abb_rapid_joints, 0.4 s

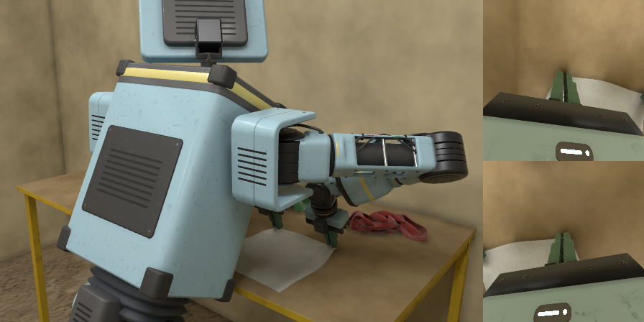R joints 118 49 -123 139 39 -72 -76, 395 -201 819, 42 1 -91, -1 -100 -2, 3. L joints 113 9 -112 118 53 -81 -63, 401 -10 819, 42 -2 -91, -1 -100 2, 4. Torso joints 408. Base. Camera -677 -756 1366, 74 62 -26, 64 -77 1
T_ROB_R: MoveAbsJ [118.1,49.0,-123.0,138.9,39.4,-72.0,-76.0], vmax, fine, tool0;
T_ROB_R: g_MoveTo 3.1;
T_ROB_L: MoveAbsJ [113.0,8.8,-111.5,117.7,52.6,-81.5,-63.5], vmax, fine, tool0;
T_ROB_L: g_MoveTo 4.5;
Set_torso [408.1];
Set_base [0.0,0.0,0.0];

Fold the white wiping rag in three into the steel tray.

T_ROB_R: MoveAbsJ [122.2,48.3,-120.0,141.1,45.1,-75.3,-76.6], vmax, fine, tool0;
T_ROB_R: g_MoveTo 5.1;
T_ROB_L: MoveAbsJ [116.4,8.9,-108.5,119.7,56.3,-84.5,-63.9], vmax, fine, tool0;
T_ROB_L: g_MoveTo 0.0;
Set_base [0.0,0.1,0.0];
